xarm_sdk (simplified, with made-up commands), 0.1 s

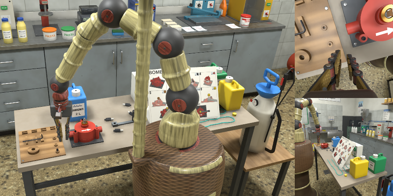R 347 434 78, 0 0 -100, -21 -98 0, 15. Base. Camera -930 528 1012, 81 -32 -50, -33 -94 6
arm.set_servo_cartesian([346.9, 434.3, 77.9, -179.9, -0.1, -12.3])
arm.set_gripper_position(96)
base.move(0.0, 0.0, 0.0)

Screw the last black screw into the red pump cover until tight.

arm.set_servo_cartesian([335.0, 451.4, 63.1, -180.0, -0.1, 10.2])
base.move(0.0, -0.1, 0.0)
